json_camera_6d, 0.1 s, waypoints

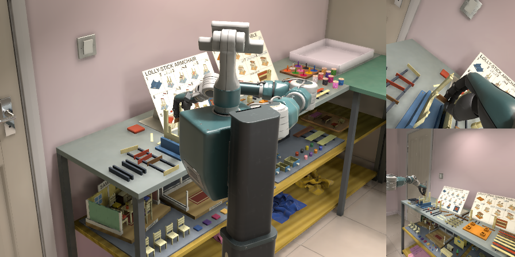R -49 -42 2142, -17 82 55, -71 -49 50, 0, tips 15 40 124, 24 54 125, 7 53 125, -10 43 56, -22 42 51. Base. Camera 1037, 1 -90 -43
{"arm": {"position": [-0.049, -0.042, 2.142], "rotation": [-0.680, 0.310, -0.664, -0.714, -0.486, 0.504], "gripper": 0.000, "thumb": [0.015, 0.040, 0.124], "index": [0.024, 0.054, 0.125], "middle": [0.007, 0.053, 0.125], "ring": [-0.010, 0.043, 0.056], "little": [-0.022, 0.042, 0.051]}, "base": [0.000, 0.000, 0.000]}

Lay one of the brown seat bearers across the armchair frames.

{"arm": {"position": [-0.047, -0.040, 2.148], "rotation": [-0.680, 0.314, -0.662, -0.713, -0.492, 0.499], "gripper": 0.000, "thumb": [0.016, 0.050, 0.120], "index": [0.023, 0.050, 0.124], "middle": [0.006, 0.047, 0.122], "ring": [-0.010, 0.043, 0.056], "little": [-0.022, 0.042, 0.050]}, "base": [0.000, 0.000, 0.001]}
